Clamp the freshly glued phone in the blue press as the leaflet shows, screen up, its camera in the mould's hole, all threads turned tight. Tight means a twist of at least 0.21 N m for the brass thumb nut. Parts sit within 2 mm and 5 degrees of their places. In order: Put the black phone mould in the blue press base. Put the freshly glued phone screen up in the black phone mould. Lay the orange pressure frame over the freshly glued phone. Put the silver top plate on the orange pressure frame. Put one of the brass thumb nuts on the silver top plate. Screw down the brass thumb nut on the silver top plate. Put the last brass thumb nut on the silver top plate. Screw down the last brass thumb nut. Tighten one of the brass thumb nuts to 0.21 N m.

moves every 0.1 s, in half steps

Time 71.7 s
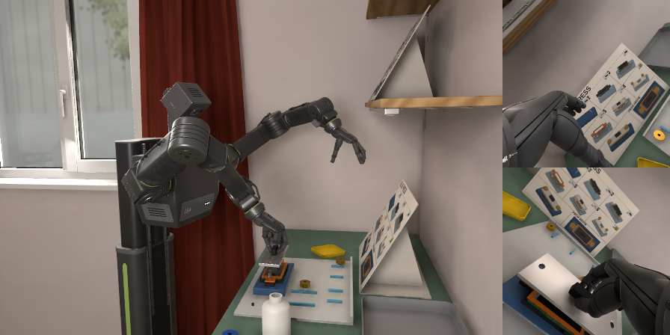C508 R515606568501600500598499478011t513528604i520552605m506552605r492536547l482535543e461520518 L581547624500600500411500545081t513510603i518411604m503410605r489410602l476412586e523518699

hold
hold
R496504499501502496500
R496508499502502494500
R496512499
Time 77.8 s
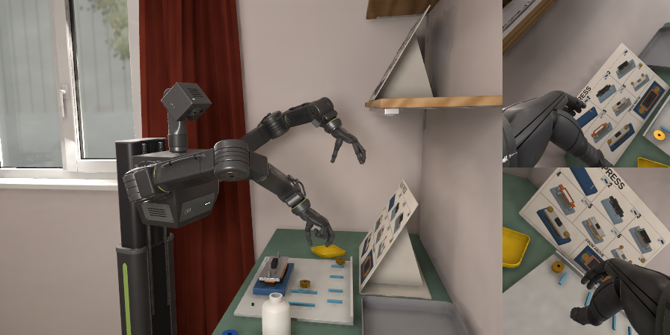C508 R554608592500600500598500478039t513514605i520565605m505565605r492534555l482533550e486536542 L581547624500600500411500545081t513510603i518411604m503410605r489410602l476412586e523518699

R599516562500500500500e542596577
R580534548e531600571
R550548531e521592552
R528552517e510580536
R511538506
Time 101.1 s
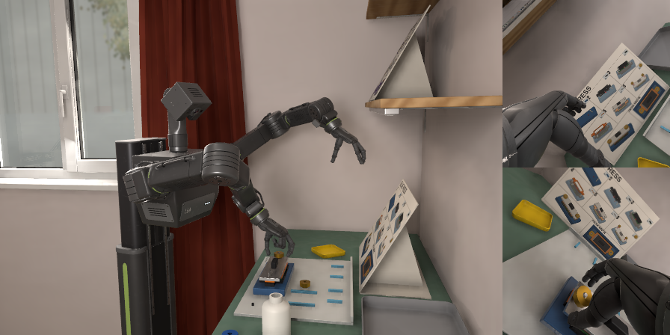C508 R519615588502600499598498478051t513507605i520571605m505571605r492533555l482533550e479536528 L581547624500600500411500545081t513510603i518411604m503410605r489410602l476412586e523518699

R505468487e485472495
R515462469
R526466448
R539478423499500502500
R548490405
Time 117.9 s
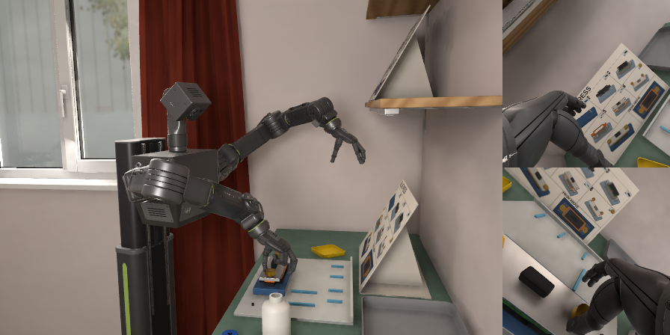C508 R518614551500600500597500477058t512500604i520571605m505571606r492534555l482533550e450542502 L580547623500600500411500545081t513510603i518411604m503410605r489410602l476412586e523518699

R530500488t502506500
R522498474t500507500
R512498466t497507500
R497498463t494507501e479496492
R484500462t492505501
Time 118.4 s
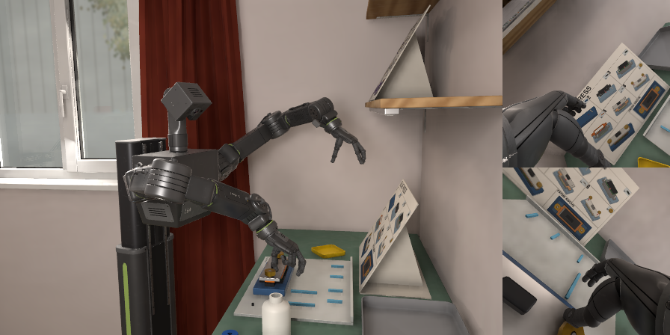C508 R523614547500600500597500477049t521509604i520571605m505571606r492534555l482533550e450542502 L581547624500600500411500545081t513510603i518411604m503410605r489410602l476412586e523518699

R470500470t491501500
R461502484t489496500
R460502498t490492500
R461500513t493488500
R471500526t499487500
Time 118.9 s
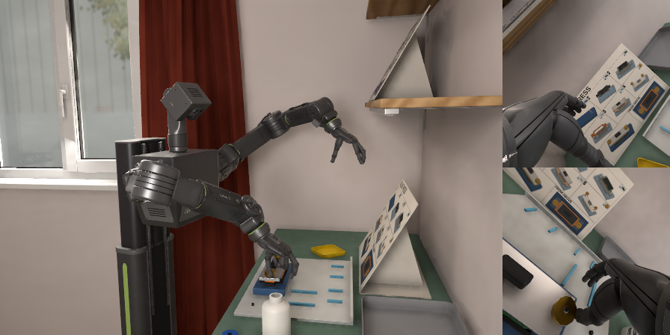C508 R517614544500600500597500477044t506514604i520571605m505571606r492534555l482533550e443542499 L580547623500600500411500545081t513510603i518411604m503410605r489410602l476412586e523518699

R481500534t502488500
R498500535t505491500
R511500534t507496500
R523500523t506501500e538494518
R529498513t505504501
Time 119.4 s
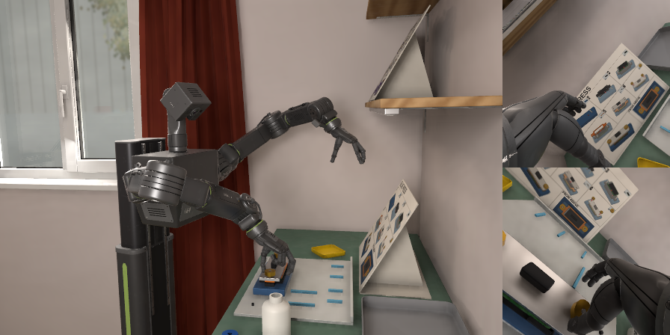C508 R516615550500600500597500477057t511501604i520571605m505571606r492534555l482533550e448542501 L580547623500600500411500545081t513510603i518411604m503410605r489410602l476412586e523518699

R532498499t503505501
R530498488t501507501
R522500474t500509500
R512500466t497510500
R497500463t494509500
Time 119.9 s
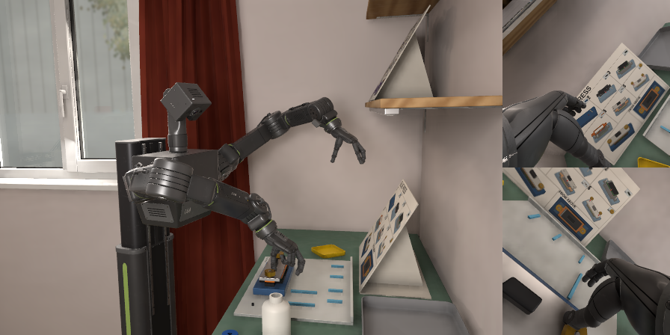C508 R523614548500600500597500477052t520507604i520571605m505571606r492534555l482533550e450541503 L581547624500600500411500545081t513510603i518411604m503410605r489410602l476412586e523518699

R483500464
R469500469t491501500
R459500479t492497500
R450500490t493493500e462500486
R447500506t496490500e468500488
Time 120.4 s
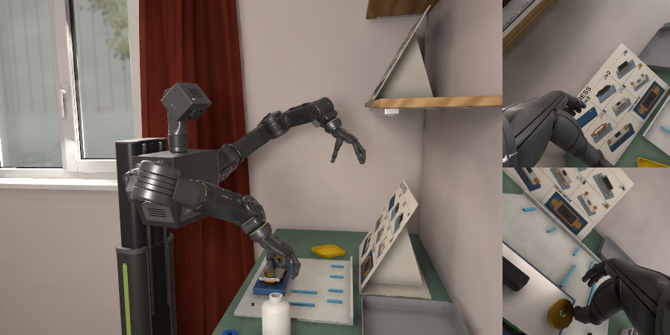C508 R517614542500600500597500477043t509515604i520571605m505571606r492534555l482533550e443542499 L581547623500600500411500545081t513510603i518411604m503410605r489410602l476412586e523518699

R453502530501500498500t500491500e491504497
R464506546501500498500t503496500
R479504539501500498500t504499500
hold
hold
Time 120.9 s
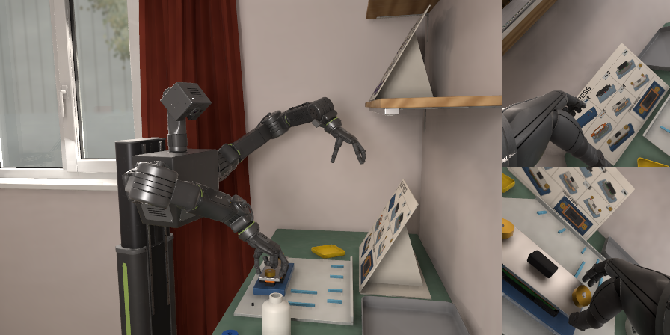C508 R511615549501600500597499477051t512507604i520571605m505571606r492534555l482533550e442543499 L581547623500600500411500545081t513510603i518411604m503410605r489410602l476412586e523518699

R497500501
hold
hold
hold
R521498506499500502500
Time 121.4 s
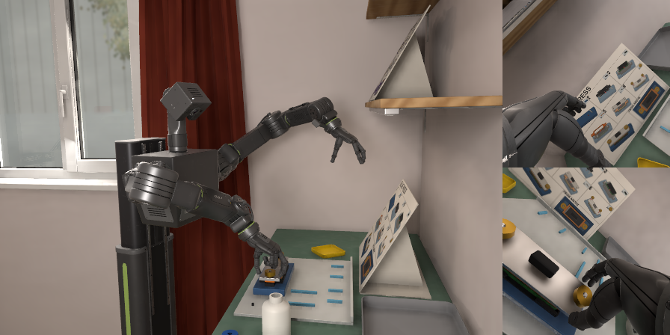C508 R511615549501600500597499477051t512508604i520571605m505571606r492534555l482533550e443543499 L580547623500600500411500545081t513510603i518411604m503410605r489410602l476412586e523518699

R541496511
R550496514
R545496510
R537498499
R531498486t499506501
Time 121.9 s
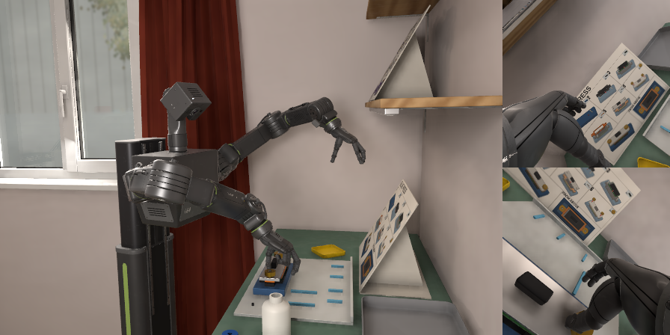C508 R520615551500600500597500477056t515502604i520571605m505571606r492534555l482533550e450542502 L580547624500600500411500545081t513510603i518411604m503410605r489410602l476412586e523518699

R522498474e501494503
R512500466t496508500
R497500463t493507500
R484500462t491504499
R470500472t491499499
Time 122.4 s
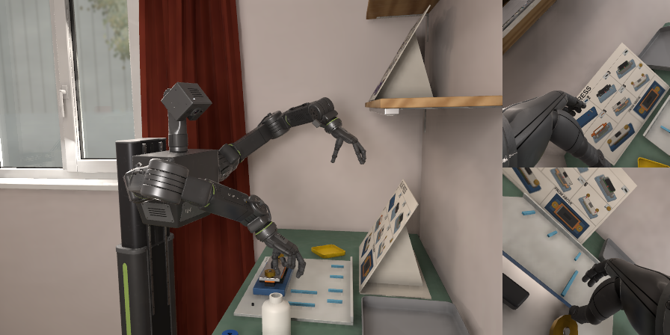C508 R522615544500600500597500477043t514516604i520571605m505571606r492534555l482533550e448542501 L581547624500600500411500545081t513510603i518411604m503410605r489410602l476412586e523518699

R461500484t492495499
R460500500t495492500
R463500514t498490500
R469500527t501490501
R475500533t503490501
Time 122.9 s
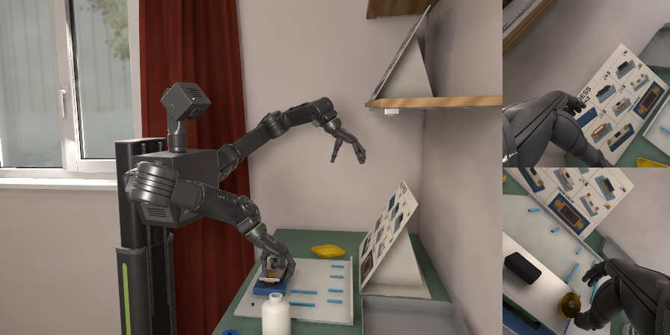C508 R515615545500600500597500477050t505508604i520571605m505571606r492534555l482533550e443543499 L580547623500600500411500545081t513510603i518411604m503410605r489410602l476412586e523518699

R474502531t506492501
R470504523501500498500t506497500e500502500
R477502511t504502500
R485500505t502504500
R493500502
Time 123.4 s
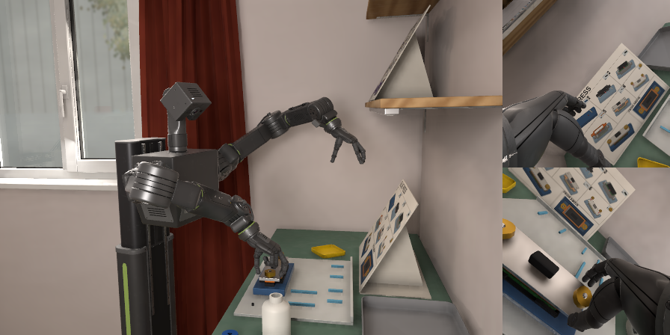C508 R511615549501600500597499477052t513506604i520571605m505571606r492534555l482533550e443543499 L580547623500600500411500545081t513510603i518411604m503410605r489410602l476412586e523518699

hold
hold
R498500499500466500500t500503500i500498500m500497500
R498500499499432502500t500504500m500498499
R497500497499408502500t500510500i499495500m500495499r500500499l500500498e450502486
R497498497500402500500t500502500i500499500m500498500r500500501l501500500e459512489
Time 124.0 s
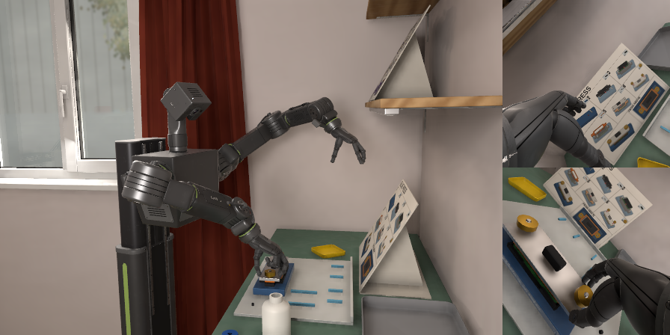C508 R510616549499600500600501508044t513512605i520568605m505568605r492534555l482533550e438542498 L580547623500600500411500545081t513510603i518411604m503410605r489410602l476412586e523518699

R499498497500400500500t500498500m500500501r500500501e470516489
R503496499501406498500t500496500m500501500l500500501e488516493
R504496499501434496500m500501500
R504496501503466497500m500501500
hold
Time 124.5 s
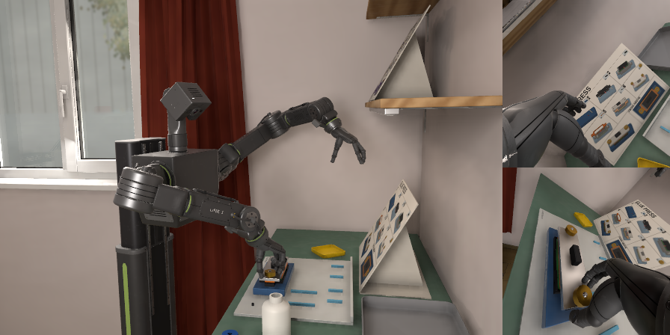C508 R511616549500600499579500562045t513510605i520568605m505568605r492534556l482533550e434545496 L581547623500600500411500545081t513510603i518411604m503410605r489410602l476412586e523518699

R497498501
hold
hold
Rt500503500i500497500m500497500
Rt500505500i500495500m500495500
Rt500505500i500495500m500495500
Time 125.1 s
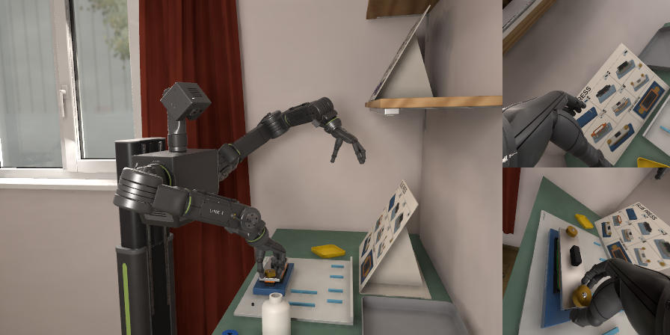C508 R511615549500600500578500562041t513512605i520566605m505566605r492534556l482533550e434546496 L580547623500600500411500545081t513510603i518411604m503410605r489410602l476412586e523518699

Rt500505500i500495500m500495500
Rt500504500i500495500m500495500
Rt500504500i500495500m500495500
Rt500504500i500495500m500495500
Rt500505500i500495500m500495500
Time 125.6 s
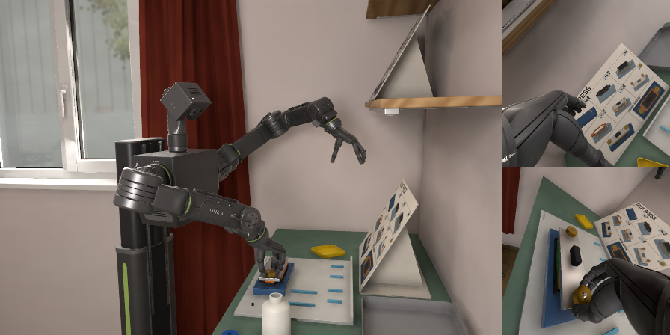C508 R511615549500600500578500562026t513519605i520557606m505558606r492534556l482533550e434546496 L580547623500600500411500545081t513510603i518411604m503410605r489410602l476412586e523518699

Rt500501500i500499500m500499500
Rt501512497i499495498m500495498r500500499l500500499
Rt502524492i498489496m500489495r500500497l501500498
Rt503531488i498485495m500485493
R497498501r500500498l501501498
Ri498484495m499484493r500500498l501500498
Rr500500498
Rr500500498l500500498
hold
Rt502530488m500485494r500500498l500500498
hold
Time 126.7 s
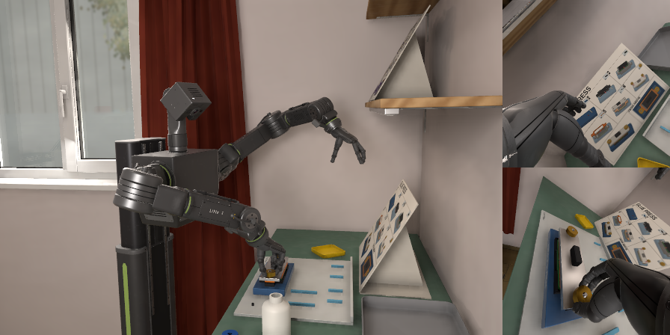C508 R511616549500600500578500562022t513521604i520556605m505557605r492534550l482533545e434546496 L580547623500600500411500545081t513510603i518411604m503410605r489410602l476412586e523518699

Rr500500498l500501498
R497498501500504500500
R497500501500532500500
R497500501499564502500r500501499l500501499
R497500501498588499500
R498498499499596497500
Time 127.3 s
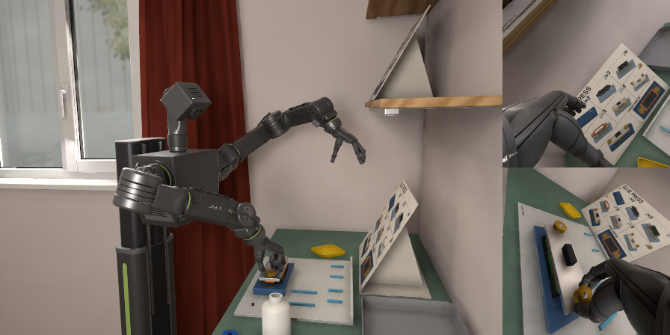C508 R510616549499600500593501537022t510522604i521555605m506558605r492535548l482535543e434546496 L580547624500600500411500545081t513510603i518411604m503410605r489410602l476412586e523518699

R498498499499600497500t506529488i497486495m499483493r499501499
R498498499501600498500e549520512
R498498499501602498500
R498498499499596497500e581490530
R498498499498568499500
